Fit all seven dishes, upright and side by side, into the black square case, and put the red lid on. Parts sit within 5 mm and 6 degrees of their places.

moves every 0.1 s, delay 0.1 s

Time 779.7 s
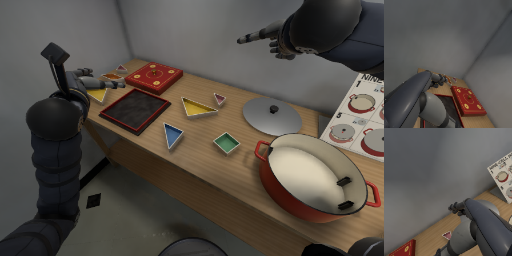C548 R541536364455544578589513544096t515488623i521606624m504606625r487607622l472604602e613536296 L434559353536538585590510458096t515512623i521394624m504394625r487393622l472396602e409614276

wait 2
Li501500500r500511501l500502501
Li502500500m501500500r500542494l502524507
Li502500500m502500500r502563467l506554496
Lr503550448l507560468
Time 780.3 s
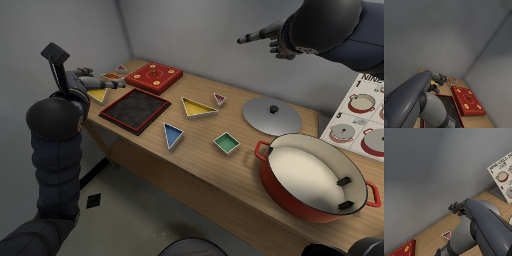C548 R541536364455544578589513544096t515488623i521606624m504606625r487607622l472604602e613536296 L434559353536538585590510458096t515512623i523395624m505394625r488439612l474425609e409614276

Ll505537455
Ll501510466
Ll500500486
Lr500499495l500499494
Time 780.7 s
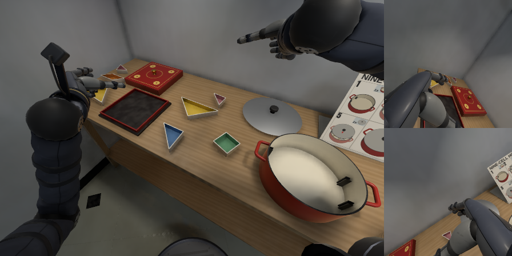C548 R541536364455544578589513544096t515488623i521606624m504606625r487607622l472604602e613536296 L434559353536538585590510458096t515512623i523394624m506394625r490461571l478462564e409614276

hold
Ri501500500r500489501l500498501 Lr500500498
Ri502500500m501500500r500458494l502476507 Lr500500499
Ri502500500m502500500r502437467l506446496
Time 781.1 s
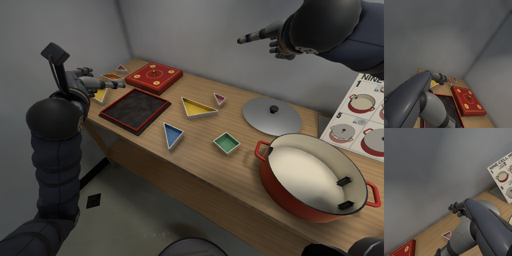C548 R541536364455544578589513544096t515488623i522605624m504606625r487599622l472602604e613536296 L434559353536538585590510458096t515512623i523394624m506394625r490460567l479461560e409614276

Rm502500500r503451448l507440468
Rl505463455
Rl501490466
Rl500500486
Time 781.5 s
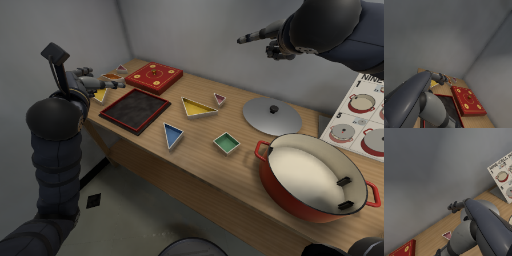C548 R541536364455544578589513544096t515488623i523606624m506606625r490540572l479538570e613536296 L434559353536538585590510458096t515512623i523394624m506394625r490460566l479461560e409614276

Rr500500498l500502495 Lt500499500i500502500m500501500
Rr500500496l500501497 L500502498498503502500t500491501i500512501m500509500
L499504494495508505500t500488501i501515501m500512500
L498506492494512507500t500486501i501513500m500512500
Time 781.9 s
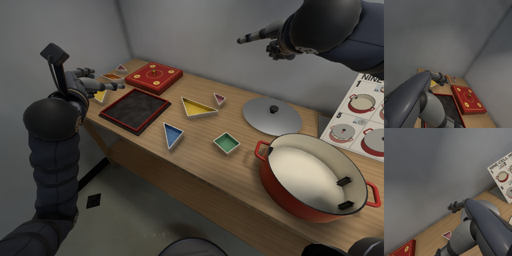C548 R541536364455544578589513544096t515488623i523606624m506606625r490540567l478539560e613536296 L434560352539542582587512452085t515504624i523406625m506402625r490460566l479461560e406614275

L498506492493514508500t500489500i500512500m500512500
L499506492494514509500t500488500i500512500m500512500
L499505492494514510500t500487500i500513500m500512500
L499505491495513510500t500488500i500512500m500512500
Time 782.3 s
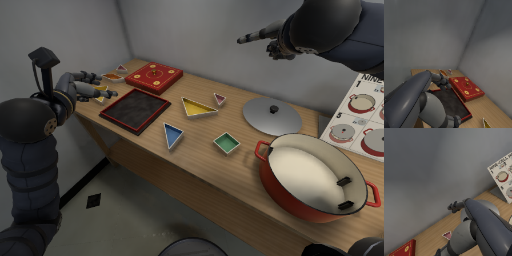C548 R541536364455544578589513544096t515488623i523606624m506606625r490540567l478539560e613536296 L434563348548556568573518434055t515489624i524422625m506417625r490460566l479461560e398611271

L499505490496513510500t500490500i500512500m500512500
L500506490496514510500t500491500i500512500m500512500
L500505490497514511500t500490500i500505500m500512500
L500505491498513511500t500490500i500505500m500505500
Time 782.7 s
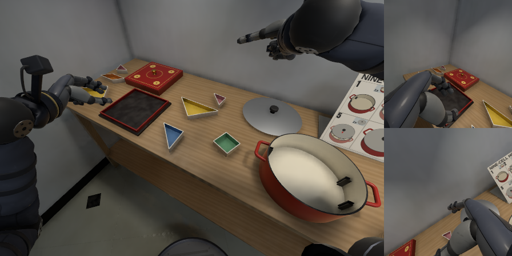C548 R541536364455544578589513544096t515488623i523606624m506606625r490540567l478539560e613536296 L434566344551566555557523421030t515478625i524435625m506431626r490460566l479461560e392609268

L501505492498513511500t500496500m500505500
L501505492499514511500t500496500
L500505492500514511500t500496499i499502499m500503499l500500499
L500506492500513511500t501489497i499506499m500506498r500500498l500500498
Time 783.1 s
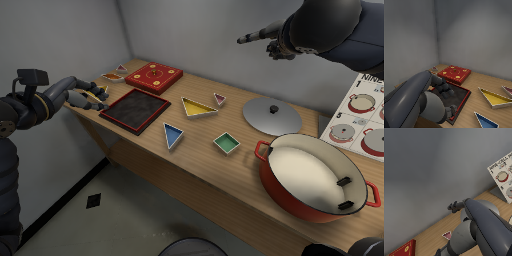C548 R541536364455544578589513544096t515488623i523606624m506606625r490540567l478539560e613536296 L434569339549577542531530410017t515470624i524438625m506437625r490460566l478461560e384605262

L500505492501513511500t500499500i500499500m501500500r500499500l501500500
L500505492502514510500r500500501
L501506492503514510500r500500501l500500501
L501506492504513511500i500499500m500499500
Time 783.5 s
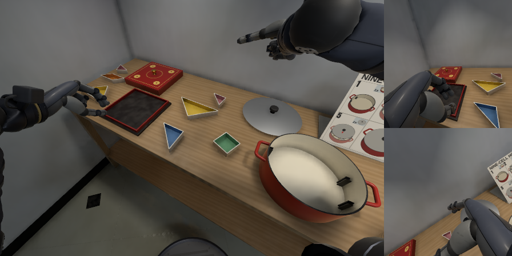C548 R541536364455544578589513544096t515488623i523606624m506606625r490540567l478539560e613536296 L434572335543583535506536407015t515468624i524438625m507438625r490460566l479461560e380603257

L501506491504513510500
L501506491504513510500
L500506491505513510500
L500506491506514509500
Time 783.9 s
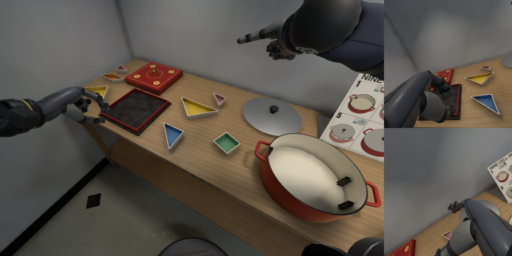C548 R541536364455544578589513544096t515488623i523606624m506606625r490540567l478539560e613536296 L434574332537587533485541410016t515468624i524438625m507438625r490460566l478461560e377602253

L501507490507514508500
L501507489507513508500
L500507489508513508500
L500508489508513507500
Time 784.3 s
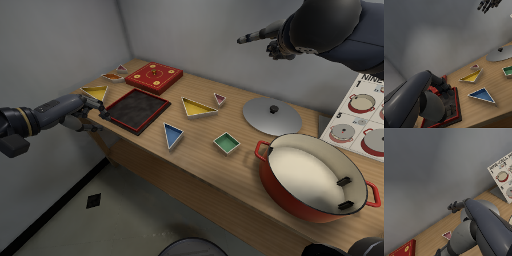C548 R541536364455544578589513544096t515488623i523606624m506606625r490540567l478539560e613536296 L434578327532587536458547422016t515468624i524438625m507438625r490460566l478461560e376603244

L500508489507513506500
L500506492505509504500
hold
L501500499501501501500
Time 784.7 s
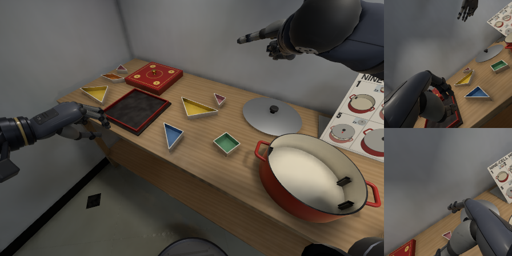C548 R541536364455544578589513544096t515488623i523606624m506606625r490540567l478539560e613536296 L434580323532587539446550432016t515468624i524438625m507438625r490460566l478461560e377605239

hold
hold
hold
R499501500499500501500
R498503500498499502500
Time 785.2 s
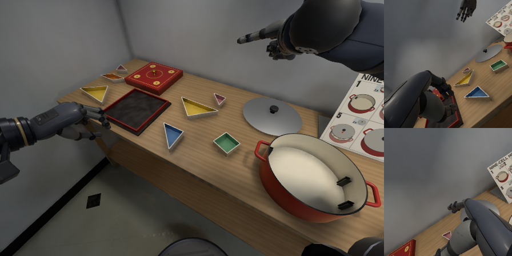C548 R541536364455545578589513544096t515488623i523606624m506606625r490540567l478539560e613536296 L434580323531587539445550433016t515468624i524438625m507438625r490460566l478461560e376605239

R498505501496499503500
R497507501494499504500
R495508501493499505500
R494510501492498506500
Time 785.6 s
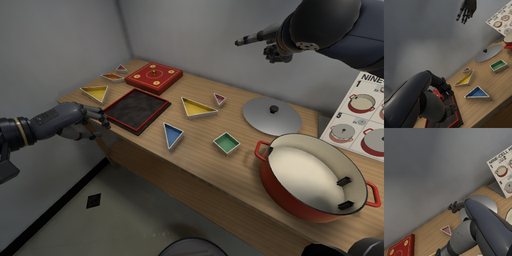C548 R540539364452547574587521544096t515488623i523606624m506606625r490540567l478539560e613536296 L434580323531587539445550433016t515468624i524438625m507438625r490460566l478461560e376605239

R493511500491498508500
R491512500489498510500
R490512499487498511500 L500500500
R488512498486497512500
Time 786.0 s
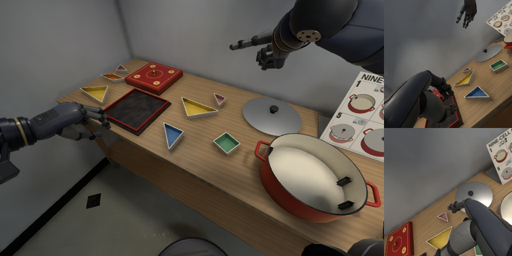C548 R535545363442551563581543540096t515488623i523606624m506606625r490540567l478539560e612538298 L434580323531587539445550433016t515468624i524438625m507438625r490460566l478461560e376605239

R486512496485497514500
R484511495484497516500
R483508494483497517500e499503502
R481505492482497519500e498502502
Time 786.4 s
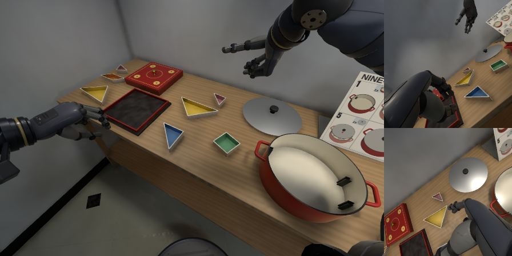C548 R528550361427549548566569530096t515488623i523606624m506606625r490540567l478539560e611541299 L434580323531587539445550433016t515468624i524438625m507438625r490460566l478461560e376605239

R479502490481497521500
R478498489480497522500
R476492488479496524500
R475487487479495526500
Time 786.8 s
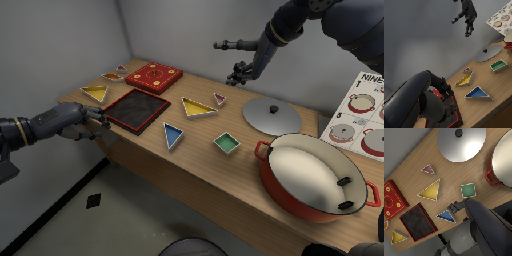C548 R518549356413536533541591510096t515488623i523606624m506606625r490540567l478539560e611543300 L434580323531587539445550433016t515468624i524438625m507438625r490460566l478461560e376605239

R475481486479494528500e499509502
R476474486480493530500e499511502
R478467487481493532500e499514502
R481462489482494534500e499517502
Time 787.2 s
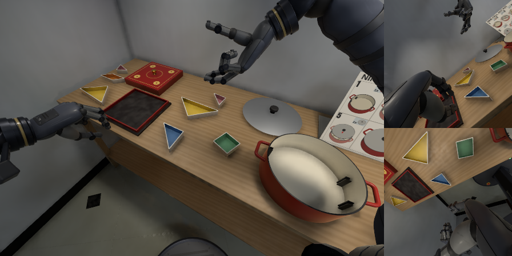C548 R505535349402496517493597477096t515488623i523606624m506606625r490540567l478539560e609549302 L434580323531587539445550433016t515468624i524438625m507438625r490460566l478461560e376605239

R487457493483495536500e498520502
R495454498484497538500e498523501
R504453505484500539500e499525499
R513456514483503539500e501524497
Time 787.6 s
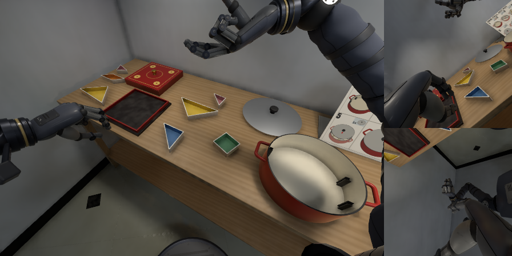C548 R503517347413454519450575456096t515488623i523606624m506606625r490540567l478539560e609556303 L434581323531587539445550433016t515468624i524438625m507438625r490460566l478461560e377605239

R522463523481507538500e500527496
R530473532479510535500e501527494
R536486539477513531500e500527493
R540501544473515527500e500529491
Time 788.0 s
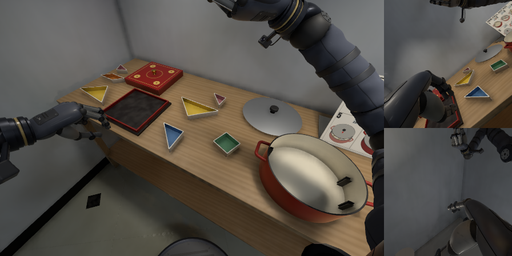C548 R518500363457426552414515451096t515488623i523606624m506606625r490540567l478539560e609569300 L434580323531587539445550433016t515468624i524438625m507438625r490460566l478461560e376605239

R541517546470515523500e500528490
R539532546469514519500e500527489
R536545542467512514500e500526488
R532556535465510510500e500525486
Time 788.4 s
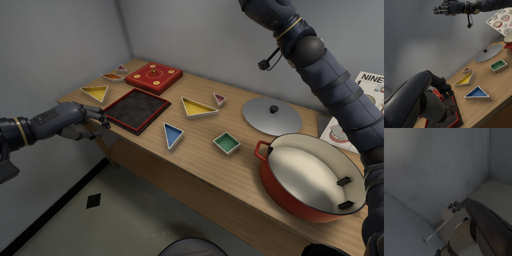C548 R536514385490453588409469474096t515488623i523606624m506606625r490540567l478539560e610579295 L434580323531587539445550433016t515468624i524438625m507438625r490460566l478461560e376605239

R529564527464508508500
R527574519462505506500e503523481
R527574509463502505500e504521479
R528571499465500505500e506517477
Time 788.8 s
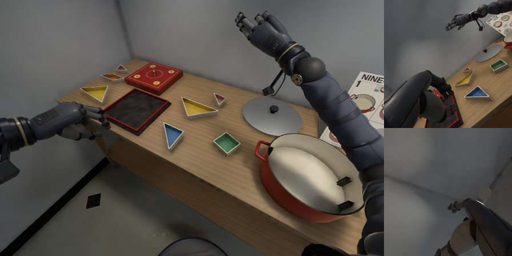C548 R548542394500499600411454500096t515488623i523606624m506606625r490540567l478539560e611586289 L434580323531587539445550433016t515468624i524438625m507438625r490460566l478461560e377605239

R531566490466499507500e509514475
R535559483467499508500e510510474
R537549479470499509500e512505473
R538538476473500510500e513500473
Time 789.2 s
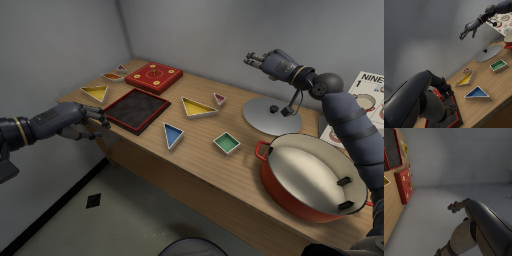C548 R562572388495548588416450523096t515488623i523606624m506606625r490540567l478539560e615593278 L434580323531587539445550433016t515468624i524438625m507438625r490460566l478461560e376605239

R537528475476501511500e513497475
R534520474479501511500e512494477
R531513475481501510500e512492479
R528507475483501509500
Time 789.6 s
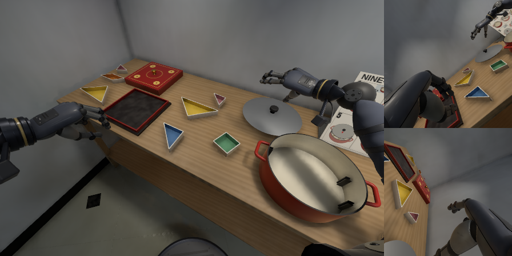C548 R577585375485573566425448541096t515488623i523606624m506606625r490540567l478539560e620592266 L434580323531587539445550433016t515468624i524438625m507438625r490460566l478461560e376605239

R524503476485500508500
R520499478487500508500
R516497480488500507500e508489487
R513496481490499506500e509486489
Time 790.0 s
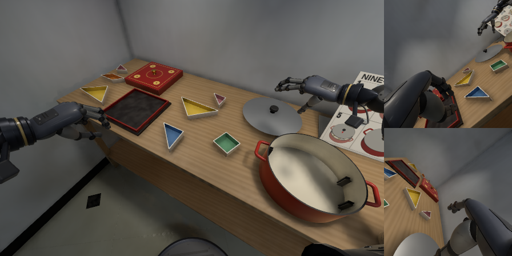C548 R587586364474583549432448552096t515488623i523606624m506606625r490540567l478539560e624589258 L434580323531587539445550433016t515468624i524438625m507438625r490460566l478461560e376605239

R510495483492498505500e507489490
R508494486493499505500e505491493
R507494488494499504500e504492494
R505495490495498503500e503493496
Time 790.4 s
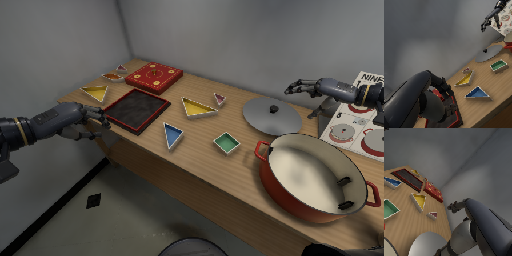C548 R591584355466586538435449557096t515488623i523606624m506606625r490540567l478539560e627584253 L434580323531587539445550433016t515468624i524438625m507438625r490460566l478461560e376605239

R503496492496499502500e502495497
R502497494497499502500e502496497
R501498497
hold
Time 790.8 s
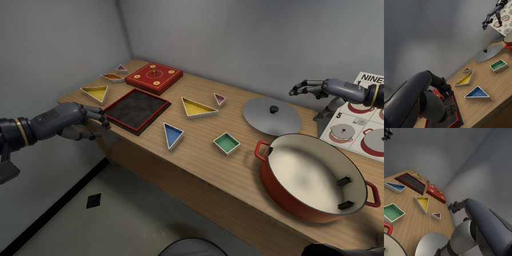C548 R592583353463586534436450558096t515488623i523606624m506606625r490540567l478539560e628582252 L434580323531587539445550433016t515468624i524438625m507438625r490460566l478461560e377605239

hold
R496500493t500506501i500490501m500493500
R493500488t500512501i500485501m500488500
R494500491t500512501i500487500m500488500
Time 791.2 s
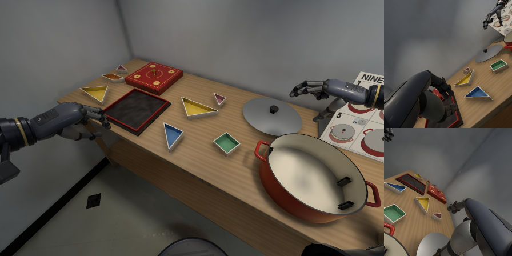C548 R591583351463587533436450558094t515492624i523599625m506602625r490540567l478539560e628583251 L434580323531587539445550433016t515468624i524438625m507438625r490460566l478461560e376605239

Rt500513500i501489500m500488500
Rt500512500i501488500m500488500
Rt500513500i500488500m500488500
Rt500512500i500488500m500488500
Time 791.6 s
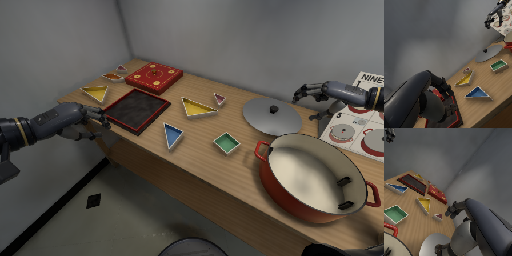C548 R590583349463587533436450558061t515508624i524582625m506586625r490540567l478539560e627585249 L434580323531587539445550433016t515468624i524438625m507438625r490460566l478461560e376605239

Rt500511500i500488500m500488500
Rt500510500i500488500m500488500 B500500503
Rt500509500i500490500m500488500 B500500511
Rt500510500m500493500 B500500522
